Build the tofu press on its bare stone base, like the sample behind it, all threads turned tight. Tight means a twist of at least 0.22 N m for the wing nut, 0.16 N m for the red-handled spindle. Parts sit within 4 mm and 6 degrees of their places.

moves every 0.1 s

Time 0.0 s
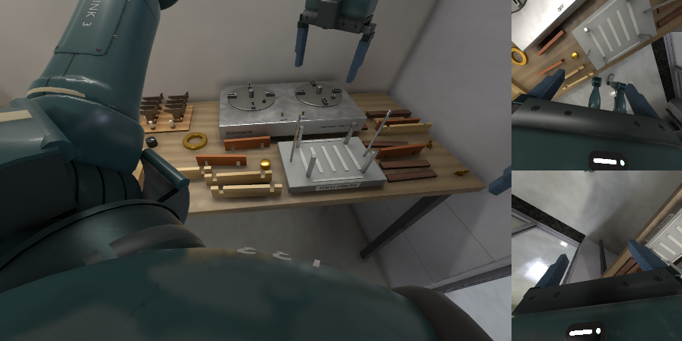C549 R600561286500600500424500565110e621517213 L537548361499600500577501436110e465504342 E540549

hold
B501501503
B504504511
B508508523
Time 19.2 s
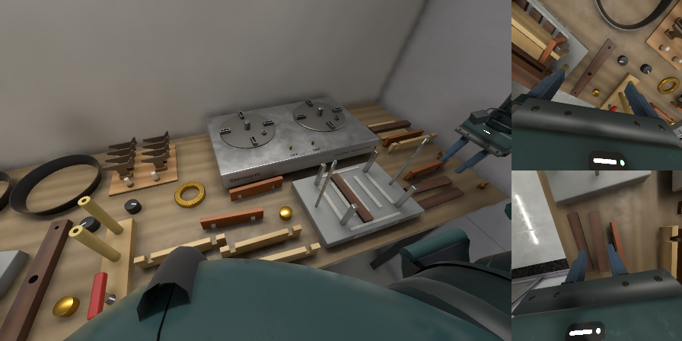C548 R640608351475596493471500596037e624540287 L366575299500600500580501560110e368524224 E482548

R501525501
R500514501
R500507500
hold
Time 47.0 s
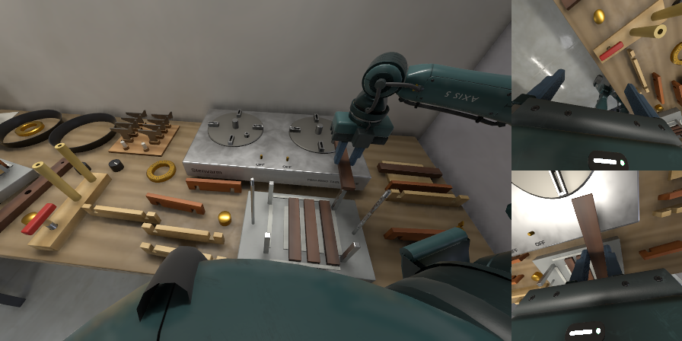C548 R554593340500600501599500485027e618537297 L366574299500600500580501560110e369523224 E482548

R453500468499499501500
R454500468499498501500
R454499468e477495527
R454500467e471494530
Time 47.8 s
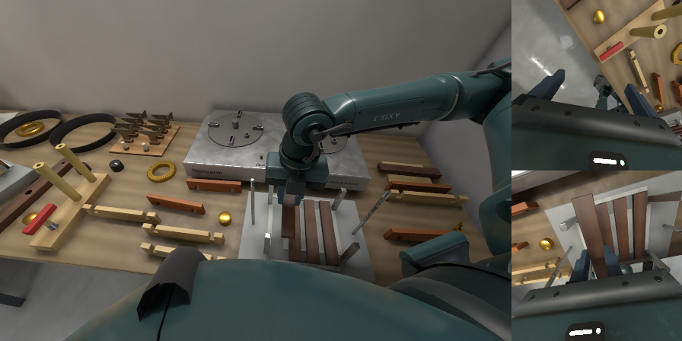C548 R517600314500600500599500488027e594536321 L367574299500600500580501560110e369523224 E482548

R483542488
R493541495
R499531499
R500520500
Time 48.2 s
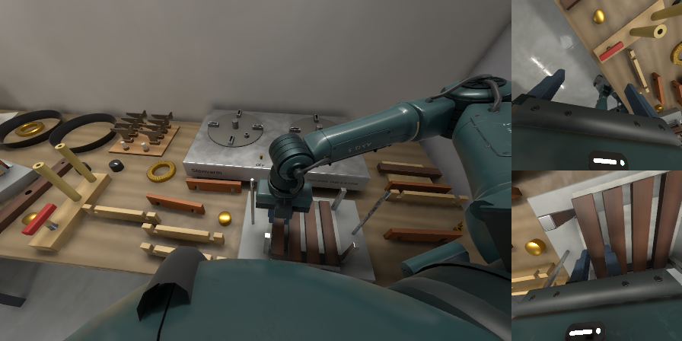C548 R514615311499600500599501488027e588544324 L366574299500600500580501560110e368523224 E482548

R500510500
hold
R500500501
R500500501
hold
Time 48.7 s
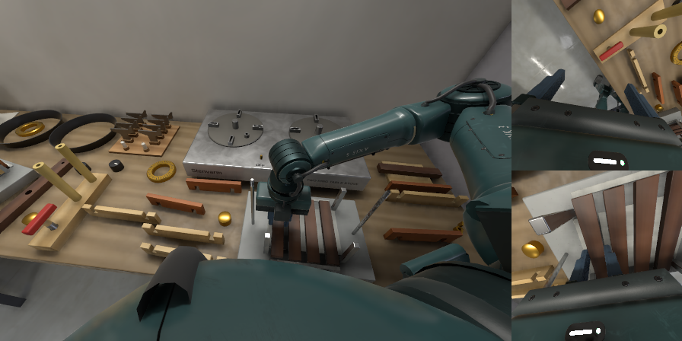C548 R514617311499600500599501488027e588546324 L366574299500600500580501560110e369523224 E482548

hold
hold
R501501500501500499500
R501504500
R500506500
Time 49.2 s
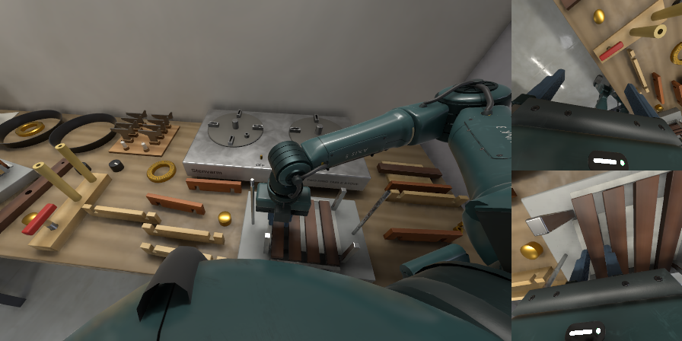C548 R514618311500600501599500488027e587546324 L366574299500600500580501560110e369523224 E482548

R500507500
R500507500
hold
hold
hold
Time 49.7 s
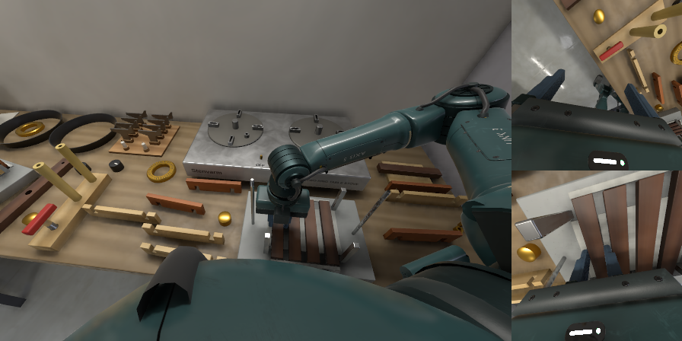C548 R514620312500600501599500488027e587547324 L366574299500600500580501560110e369523224 E482548

R500501500500500500510
R500501500500500500507
hold
hold
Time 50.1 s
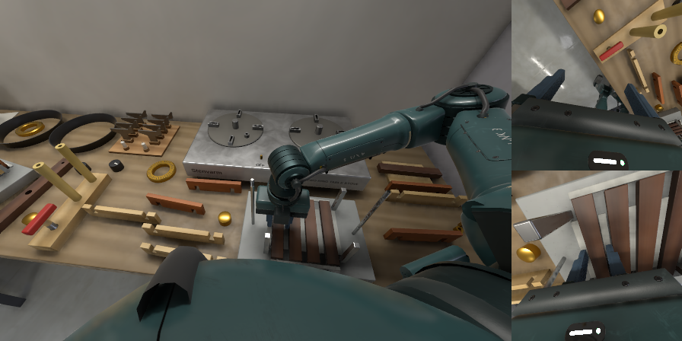C548 R514620312500600501599500488034e587547324 L366574299500600500580501560110e369523224 E482548

R500497500
R500491500
R500479500e503488500
R500466500e504481500
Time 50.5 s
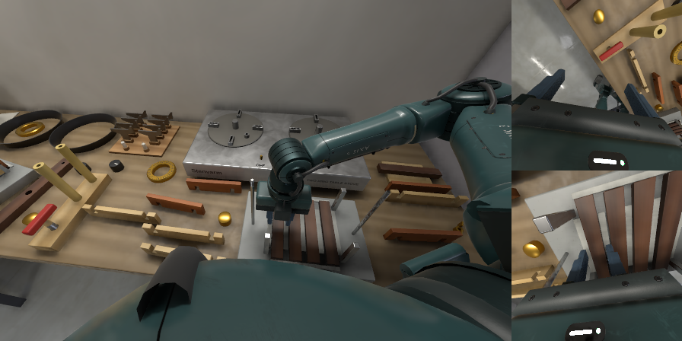C548 R514614312500600501599500488034e587546324 L366575299500600500580501560110e368524224 E482548

R500454500500500500493e504475500
R500447500e504473498
R500444500e503471497
R500443499
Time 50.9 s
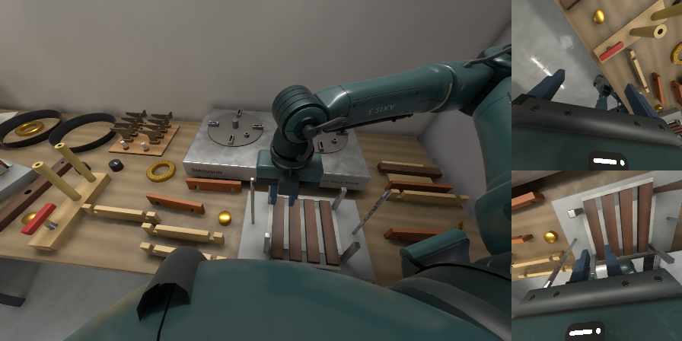C548 R514590311500600501599500488027e589533323 L366574299500600499580501560110e369523224 E482548

R498446499499498500500
R495451499499494500500
R490460497500489500500
R482471495500484499500
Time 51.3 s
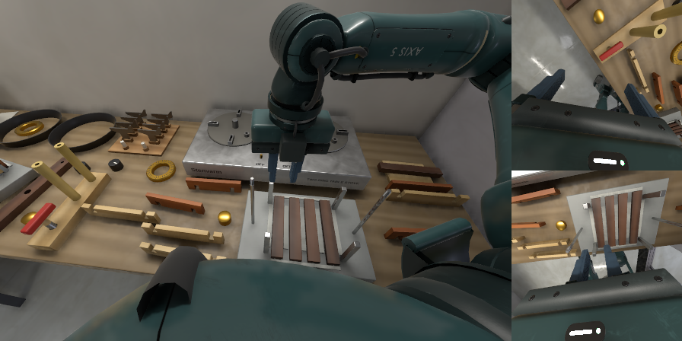C548 R511571310499600501600501500027e587523323 L366573299500600500580501560110e368523224 E482548

R476483493500481499500
R471494491500480500500
R469503490500481500500
R468509490500481500500
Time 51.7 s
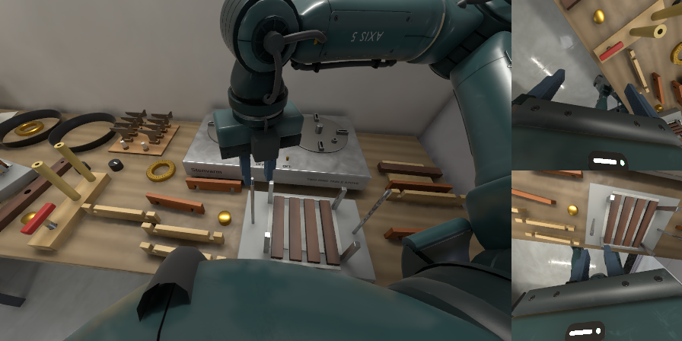C548 R499569306500600501596499529027e573520327 L366573299500600500580501560110e369523224 E482548

R469511491500481500500
R469511491499480501500
R470511491499480501500e468504505
R470512491500481500500e467502503
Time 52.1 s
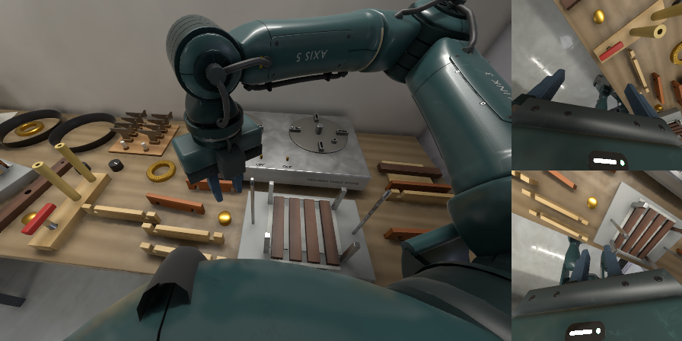C548 R486574302500600500583500555027e558523330 L366574299500600500580501560110e369524224 E482548

R469512490501481500500
R470512491500481500500
R470511491500481501500
R470512491500481501500
